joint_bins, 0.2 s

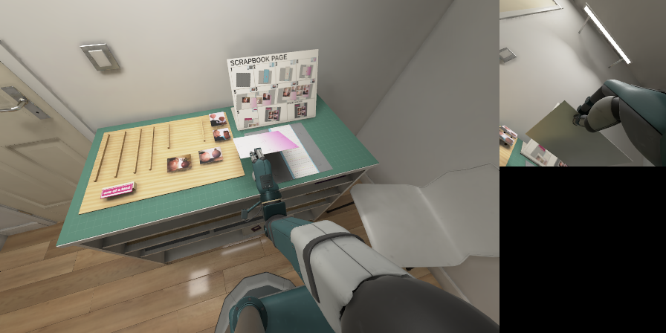R joints -90 24 132 -87 0, 44 579 148, 0 96 -29, 0 29 96, 0, tips 15 40 124, 21 49 125, 5 50 125. Torso joints 485. Base. Head 77 55. Camera -45 244 576, 13 56 -82, 98 -22 0

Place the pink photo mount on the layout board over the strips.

128 128 128 128 128 0 128 128 128 128 128 128 128 128 128 128 168 128 131 128 128
